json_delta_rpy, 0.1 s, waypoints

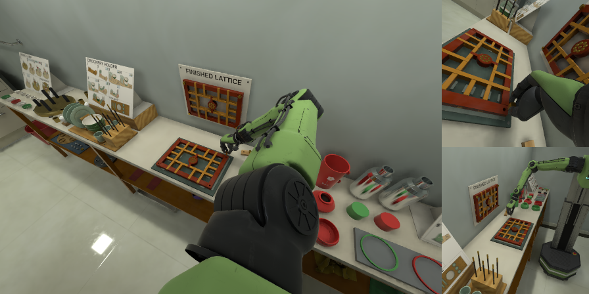R 300 -617 79, -1 -1 -100, 95 -31 0, 7, tips 15 35 124, 24 57 126, 6 55 125, -10 38 62. Base. Head -65 48. Camera 84 -71 764, 28 -61 -74, -91 -42 0

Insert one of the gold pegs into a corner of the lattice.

{"arm": {"position": {"x": 1.1, "y": 4.6, "z": -1.3}, "rotation": {"roll": 0.0, "pitch": -0.2, "yaw": 0.0}, "grip": 0.00, "thumb": {"thumb_x": 0.8, "thumb_y": 10.8, "thumb_z": -3.3}, "index": {"index_x": -1.6, "index_y": -7.0, "index_z": -2.4}, "middle": {"middle_x": -0.2, "middle_y": -5.1, "middle_z": -1.6}, "ring": {"ring_x": 0.0, "ring_y": 0.0, "ring_z": 0.1}}, "base": {"forward": -0.2, "left": 0.0, "turn_left": 0.0}, "head": {"pan": 0.2, "tilt": 0.0}}
